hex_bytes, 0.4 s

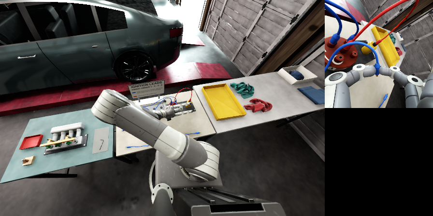R 146 772 486, 78 37 50, 58 -73 -36, 5, tips 0 -19 157, 30 127 155, 0 9 160, -30 125 157. Base. Camera 1653, 0 84 54, 100 0 0

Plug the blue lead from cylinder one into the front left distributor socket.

93974077394D9ECB91FFF800800800800800800800800800800800800800800800
